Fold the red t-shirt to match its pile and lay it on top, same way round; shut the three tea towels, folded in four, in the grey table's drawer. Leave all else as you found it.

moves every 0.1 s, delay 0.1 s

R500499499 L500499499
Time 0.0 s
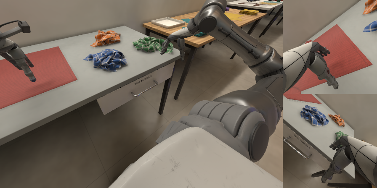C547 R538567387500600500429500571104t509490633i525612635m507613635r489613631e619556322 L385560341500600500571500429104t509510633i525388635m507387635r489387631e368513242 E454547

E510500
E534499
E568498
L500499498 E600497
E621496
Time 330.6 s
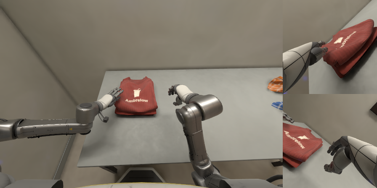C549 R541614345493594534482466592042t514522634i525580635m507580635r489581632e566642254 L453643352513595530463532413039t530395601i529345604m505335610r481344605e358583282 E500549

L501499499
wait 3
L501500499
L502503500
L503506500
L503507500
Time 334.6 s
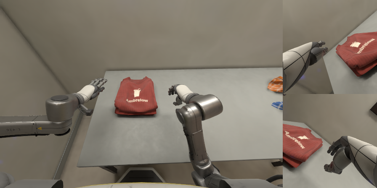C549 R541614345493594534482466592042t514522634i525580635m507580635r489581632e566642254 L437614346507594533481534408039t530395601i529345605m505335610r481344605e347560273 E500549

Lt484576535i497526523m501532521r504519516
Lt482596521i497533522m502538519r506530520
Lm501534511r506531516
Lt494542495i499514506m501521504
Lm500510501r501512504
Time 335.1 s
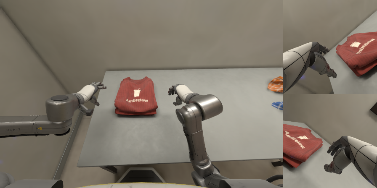C549 R541614345493594534482466592042t514522634i525580635m507580635r489581632e566642254 L437614346507594533481534408100t510499636i525385634m506382635r488378628e347560273 E500549

Lt499507498r500506502
Li500497499
B500498500
B500494500
B499489500
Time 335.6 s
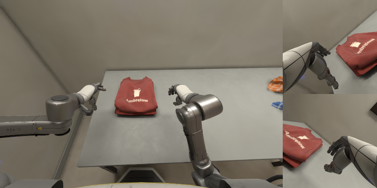C549 R541614345493594534482466592042t514522634i525580635m507580635r489581632e567642254 L437614346508594533481534408104t509510633i525390636m507387635r489387631e347560273 E500549

B499485501
B498480501
B498476501
B498472501
B498468501
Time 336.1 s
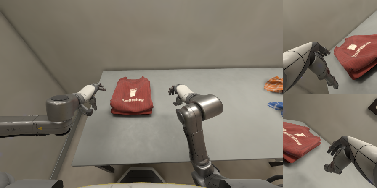C549 R541614345493594534482466592042t514522634i525580635m507580635r489581632e567642254 L437614346508594533481534408104t509510633i525390636m507387635r488387631e348560274 E500549

B497464501
B497460502
B497456502
B497452502
B496449502
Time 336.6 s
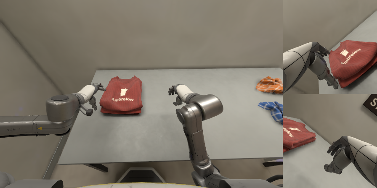C549 R541614345493594534482466592042t514522634i525580635m507580635r489581632e569642254 L437614346508594534481534408104t509510633i525390636m507387635r488387631e350560273 E500549

B496445502
B496442502
B495439502
B495437502
B495435503
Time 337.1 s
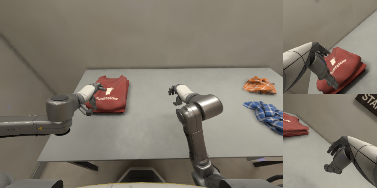C549 R541614345493594533482466592042t514522634i525580635m507580635r489581632e570642254 L437614346507594533481534408104t509510633i525390636m507387635r488387631e351560273 E500549

B495432503
B495430503
B495428503
B495427503
B495425502
